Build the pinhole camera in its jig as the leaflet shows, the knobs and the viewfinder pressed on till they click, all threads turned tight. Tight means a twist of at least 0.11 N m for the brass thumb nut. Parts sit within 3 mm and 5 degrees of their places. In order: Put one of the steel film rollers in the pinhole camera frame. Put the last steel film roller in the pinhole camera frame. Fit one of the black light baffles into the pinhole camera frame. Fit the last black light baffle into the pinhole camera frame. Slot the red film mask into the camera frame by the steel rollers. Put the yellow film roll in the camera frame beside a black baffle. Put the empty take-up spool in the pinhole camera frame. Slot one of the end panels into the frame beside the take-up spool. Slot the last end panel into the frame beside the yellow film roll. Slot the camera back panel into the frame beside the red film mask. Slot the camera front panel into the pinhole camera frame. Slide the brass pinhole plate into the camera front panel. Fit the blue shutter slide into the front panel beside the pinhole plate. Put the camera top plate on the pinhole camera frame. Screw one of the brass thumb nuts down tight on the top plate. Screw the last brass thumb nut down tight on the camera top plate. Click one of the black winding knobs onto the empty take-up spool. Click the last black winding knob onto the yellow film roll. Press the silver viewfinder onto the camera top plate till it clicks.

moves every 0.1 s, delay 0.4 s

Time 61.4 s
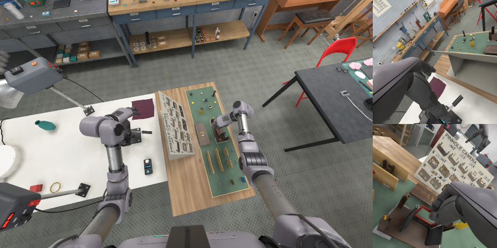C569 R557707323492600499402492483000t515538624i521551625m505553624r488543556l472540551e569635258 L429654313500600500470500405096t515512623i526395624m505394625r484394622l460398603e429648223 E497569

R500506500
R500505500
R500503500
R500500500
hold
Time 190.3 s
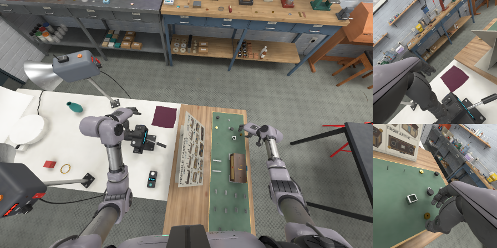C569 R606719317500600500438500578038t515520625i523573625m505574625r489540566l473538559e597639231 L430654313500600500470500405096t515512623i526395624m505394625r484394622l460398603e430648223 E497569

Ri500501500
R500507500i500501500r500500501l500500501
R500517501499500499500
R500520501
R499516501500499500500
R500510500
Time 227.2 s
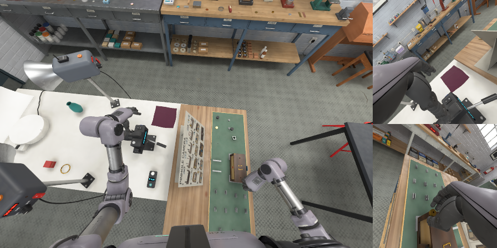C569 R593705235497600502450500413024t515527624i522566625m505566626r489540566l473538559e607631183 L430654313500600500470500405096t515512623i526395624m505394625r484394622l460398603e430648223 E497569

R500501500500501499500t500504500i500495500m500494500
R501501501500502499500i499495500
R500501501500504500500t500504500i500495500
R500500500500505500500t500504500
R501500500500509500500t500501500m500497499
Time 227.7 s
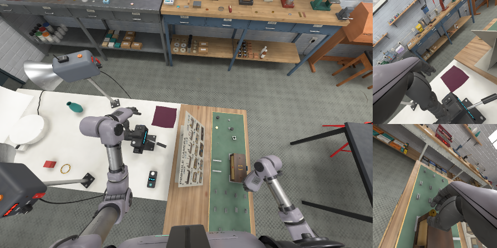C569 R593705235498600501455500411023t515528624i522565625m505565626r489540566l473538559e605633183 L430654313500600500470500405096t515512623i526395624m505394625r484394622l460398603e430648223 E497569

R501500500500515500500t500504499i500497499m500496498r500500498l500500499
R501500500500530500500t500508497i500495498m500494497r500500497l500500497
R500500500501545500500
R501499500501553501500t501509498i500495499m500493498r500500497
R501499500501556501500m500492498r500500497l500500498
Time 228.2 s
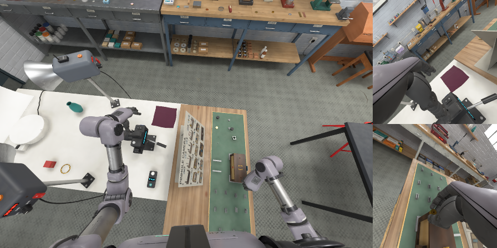C569 R593706235499600501444500417013t515532624i522560626m505561626r489540566l473538559e610629183 L429654313500600500470500405096t515512623i526395624m505394625r484394622l460398603e430648223 E497569

R501499501501556501500t502508498l500500498
R501500501501555500500t501506498m500493497r500500497l500500498
R501500501501552500500t501504499i500496499m500495498l500501498
R500500500501547500500t500502499i500497499m500497498r500501497l500501498
R500500500501543500500t500501499i500499499m500498499r500501499
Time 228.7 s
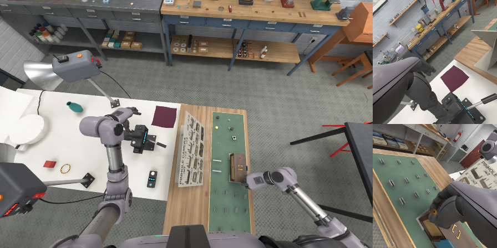C569 R593705238501600501401501487010t515535624i521559625m505560626r489540562l473538556e632600185 L429654314500600500471500404096t515512623i526395624m505394625r484394622l460398603e431647224 E497569

R499500500501541500500t500501500l500501500
R499500500501541500500t501503499r500500502l500500502
R499500500501539500500t501508498i500497499m500496498r500501501l500500501
R500500500501538499500t501510497i500495499m500495498r500501499l500501499
R500500500501538499500r500501498l500501498
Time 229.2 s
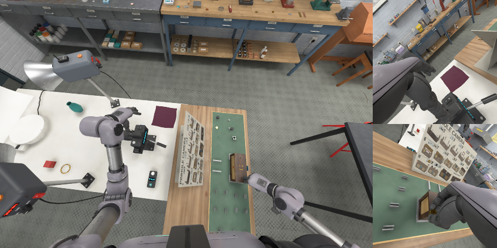C569 R593706235501600500428501569011t515533624i521559625m505559625r488541558l473539553e624598165 L430654314500600500470500405096t515512623i526395624m505394625r484394622l460398603e430648223 E497569

R499500500501540499500m500495498r500501497l500501498
R499500500501544499500t501507498l500501498
R499500500500547499500t501506498
R500500501500550499500i500496498m500496498
R501500501500554499500t501505499
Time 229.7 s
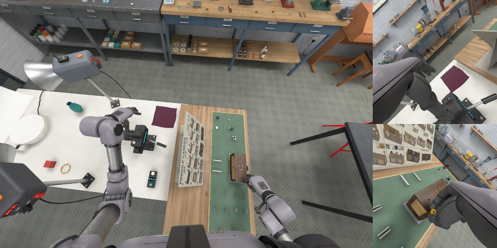C569 R593706235500600499491501600010t515534624i522559625m505559625r488542558l472540553e599609147 L430654314500600500470500405096t515512623i526395624m505394625r484394622l460398603e430648223 E497569

R500500500500555499500i500496499m500497499
R500500500500555499500t501508498i500495499m500496499
R500500500499555500500
R501500500499555500500t500507498
R501500500499556500500t500505498i500497499m500498499
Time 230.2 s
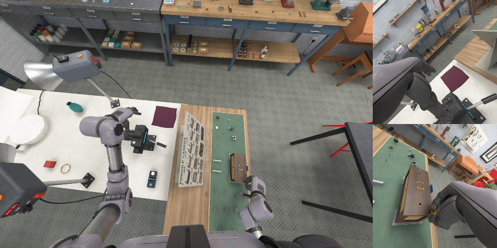C569 R593706236500600499574500567010t516533624i522559625m505558625r488543556l472540551e568624147 L430654313500600500470500405096t515512623i526395624m505394625r484394622l460398603e430648223 E497569

R501500500499555500500t500504499i500498499m500499499
R501500500498555500500t500503499i500499499r500500501l500499501
R501500500498547500500t501505499r500499502l500499502
R501499500498525500500t501507498i500498499
Rt502510497i500496499m500496499r500500501
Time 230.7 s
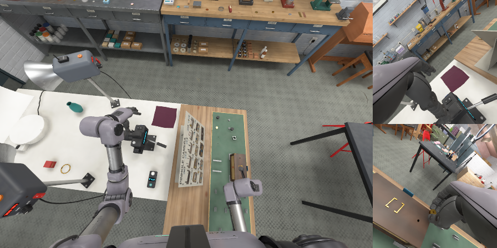C569 R593706236499600500596501472011t515533624i521558625m505558625r488543556l472540551e558640166 L429654313500600500470500405096t515512623i526395624m505394625r484394622l460398603e430648223 E497569

R501500500499501501500t502511497r500501499l500500499
Rt502507498i500497499m500497499r500501498
Rm500498499
Rt501505499i500498500
R500499500500499500500t501504499i500499500m500499500
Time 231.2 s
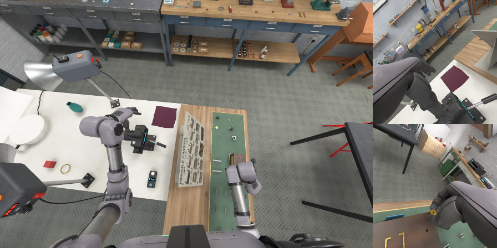C569 R593706236499600499568500427010t515533624i521558625m505558625r488542558l472540553e563645176 L430654313500600500470500405096t515512623i526395624m505394625r484394622l460398603e430648223 E497569

R499499500500498499500t500501500i500499500m500499500r500500501
R499499500501495499500t500500499i500500499m500501500
R499499500501491500500t500499500i500501500
R499499500500482500500m500501500
R499500500500467500500t500499500i500501500m500501500
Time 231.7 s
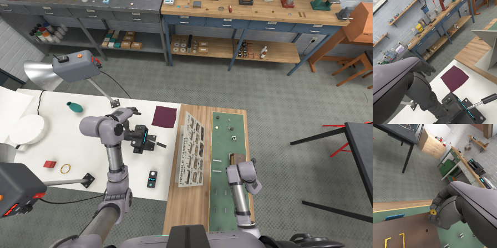C569 R593705236499600499569500428011t515532624i521559625m505558626r488543556l472539552e562645176 L430654313500600500470500405096t515512623i526395624m505394625r484394622l460398603e430648223 E497569

R499501499500456500500t500496500i500504500m500504500
R500500499501451500500t500497500m500505499
R500500499501449500500i500504500l500500501
R500500499501449500500i500503500m500504500r500498504l500499504
R500500499501450500500t500499500r500498506
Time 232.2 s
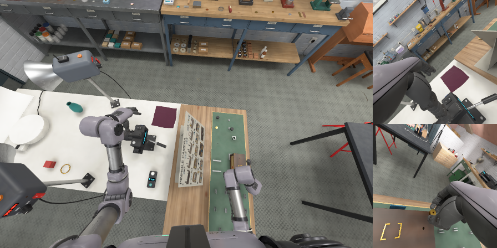C569 R593705236499600499591500458015t515531624i522560625m505560626r488543557l472539552e557640166 L430654313500600500470500405096t515512623i526395624m505394625r484394622l460398603e430648223 E497569

R500499499501450500500r500498507l500499505
R500500499501450501500i500501500r500499505l500499504
R500500499501450501500l500499504
R500500499501450501500
R500500499501451501500r500500501
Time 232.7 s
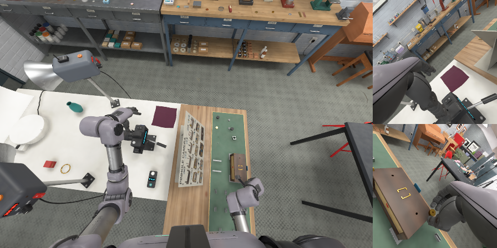C569 R593705236501600498588500548023t515528624i522566625m505566625r489541562l473539555e566625147 L430654314500600500470500405096t515512623i526395624m505394625r484394622l460398603e430648223 E497569

R501500499500451501500
R501499500500455501500
R501499501500460501500
R501500500500462501500
R501500500500461501500
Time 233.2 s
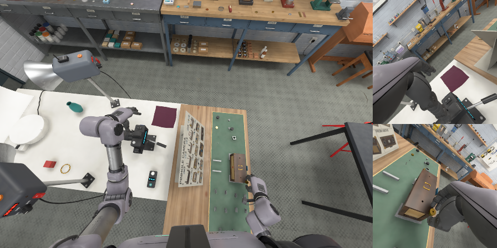C569 R592705235502600500514500599024t515528624i522566625m505567625r489540566l473538560e596610146 L430654313500600500470500405096t515512623i526395624m505394625r484394622l460398603e430648223 E497569

R500499500499461500500
R500500500499461500500
R501500501499461500500
R501499501499470501500
R500499500499485501500
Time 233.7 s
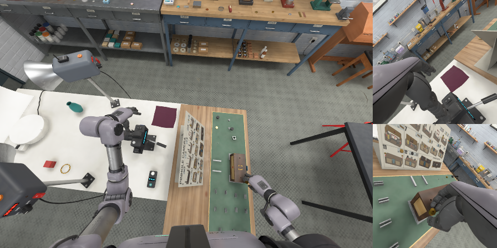C569 R593705235501600501443500582024t515528624i522566625m505567625r489540566l473538560e622599162 L430654313500600500470500405096t515512623i526395624m505394625r484394622l460398603e430648223 E497569

R499500499
hold
Rt500499501m500499500
R499500500500501500500t500502501i500497501m500496500
R498501500500502500500t500504500i500496500m500495500
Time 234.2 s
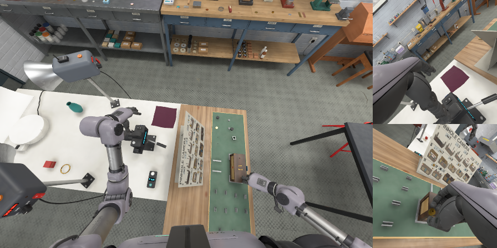C569 R593705235501600501411500546024t515528624i522566625m505567625r489540566l473538560e633594178 L430654313500600500470500405096t515512623i526395624m505394625r484394622l460398603e430648223 E497569

R498501500500503500500t500506500i500495500m500495500
R499500500500505500500t500502499i500498499m500499499
R500500500500508500500t500505499i500497499m500498499r500500499l500500499
R500500500500513500500t501509497i500495498m500496498r500500497l500500497
R500500500500521500500t501511497i500495499
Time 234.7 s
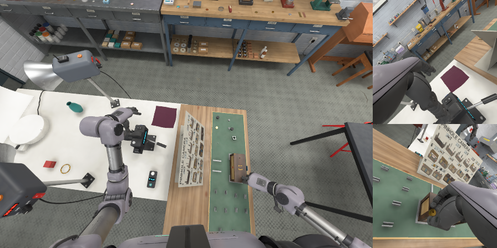C569 R592706235500600501412500547019t515530624i522564626m505563625r489540566l473538560e632595176 L430654313500600500470500405096t515512623i526395624m505394625r484394622l460398603e430648223 E497569

R499500500500531500500r500500497
R498500500500538500500i500496499r500500497l500500498
R499500500501540500500i500495499m500497499l500500498
R499500500501539500500r500500497l500500498
R499500500501539499500r500501497l500500498
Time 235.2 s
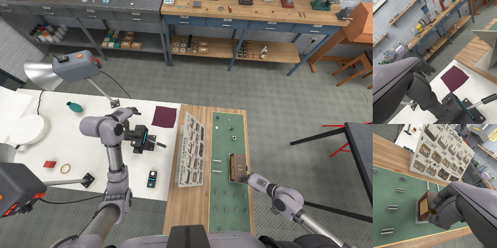C569 R592705235500600500428500569011t515534623i522560624m505559624r489540563l473538557e624598165 L430654313500600500470500405096t515512623i526395624m505394625r484394622l460398603e430648223 E497569

R499501500501540499500l500501498
R498501500501542499500r500501497l500501498
R499501500500544500500
R499501501500548500500
R499501501500549499500t502508498m500496499r500501499l500501499
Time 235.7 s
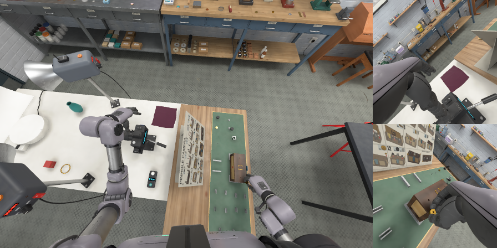C569 R592705235500600499492501600010t515535623i522560625m505559624r488541559l473538554e598609146 L430654314500600500470500405096t515512623i526395624m505394625r484394622l460398603e430648223 E497569

R499500500500549499500
R500500500500550499500
R500501500500551500500i500494498r500501500l500501499
R500501500499551500500
R500501500499551500500
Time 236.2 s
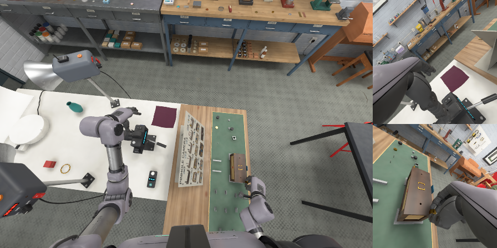C569 R592705236500600500569500573010t514535623i522560625m505560625r488542556l473539552e569623145 L430654313500600500470500405096t515512623i526395624m505394625r484394622l460398603e430648223 E497569

R499501500499549500500
R500501500498550500500
R500501500498549500500
R500500500498546500500
R499500499498527500500
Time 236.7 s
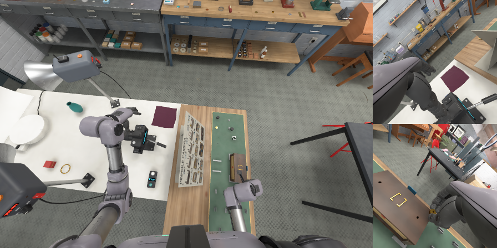C569 R592705236500600501599500488010t515535624i522560625m505559625r488543556l472540551e555638162 L430654313500600500470500405096t515512623i526395624m505394625r484394622l460398603e430648223 E497569

hold
hold
hold
Rt502505499i500496499m500498499
R499501499500498501500t501501500i500499500m500499500
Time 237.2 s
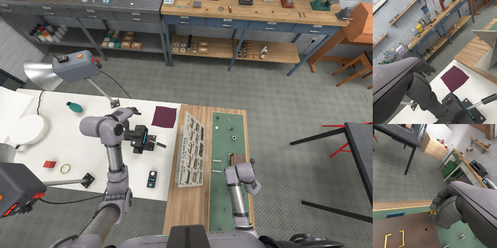C569 R592705236501600500569500427010t515535624i522560625m505559625r488543556l472540551e561645175 L430654314500600500470500405096t515512623i526395624m505394625r484394622l460398603e430648223 E497569

R499500500500496502500t500499500i500501500m500501500
R499500500499492502500
R499501499499485501500t500499500i500501500m500501500
R499501499500470500500t500499500i500501500m500501500
R499500499501456500500t500497500i500503500m500504500
R499500499501449500500t500496500i500504500m500505500
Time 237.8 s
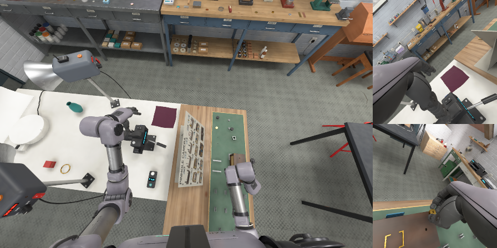C569 R592705236499600500571500430012t515533624i522561625m505560625r488543556l472540551e561645174 L430654313500600500470500405096t515512623i526395624m505394625r484394622l460398603e430648223 E497569

R499500499501447500500
R500500499501448500500r500499501l500499501
R500499499501449500500t500499500m500501500r500499505l500499504
R500499499501448500500t500499500m500501500r500497507
R500500499501449500500r500498507l500499505
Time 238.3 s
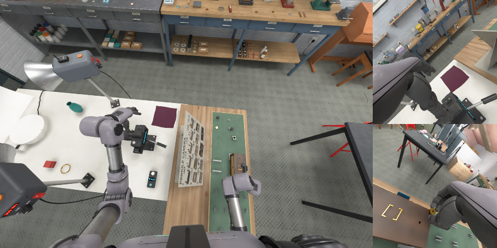C569 R592706236499600498600501491020t515530624i522565625m505564625r488543556l472540551e556635158 L430654313500600500470500405096t515512623i526395624m505394625r484394622l460398603e430648223 E497569

R501499499501449500500t500499500r500499505l500499504
R501499499501448501500r500500503l500499504
R501500499501449501500
R501500499500449501500
R501499500500454501500
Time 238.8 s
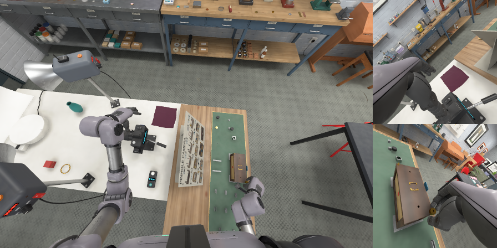C569 R592706235501600498565501576023t515528624i522566625m505566625r489540563l473539556e575619144 L430654314500600500470500405096t515512623i526395624m505394625r484394622l460398603e430648223 E497569

R501499501501458501500
R501499501500460501500
R501499501500459500500
R500499501500462500500
R499500500499476501500
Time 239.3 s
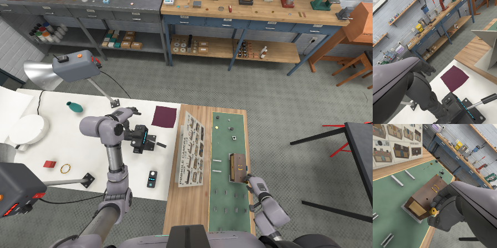C569 R592706235502600500482501598023t515528624i522566625m505566625r489540566l473538559e605606149 L430654314500600500470500405096t515512623i526395624m505394625r484394622l460398603e430648223 E497569

R500501500499491501500
hold
hold
hold
hold
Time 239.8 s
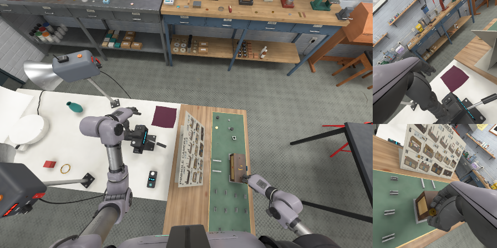C569 R592706235501600501430500572023t515528624i522566625m505566625r489540566l473538559e624598165 L430654314500600500470500405096t515512623i526395624m505394625r484394622l460398603e430648223 E497569

Ri500498500m500499500
R499500501t500504500i500495500m500496500
R499499502
R500499501500501500500i499495500m500495500
R500500500500502500500t500503500i499494500m500495500
R500500500500503500500t500503500i500498499m500495500
R500500500500505500500i500500499m500495500
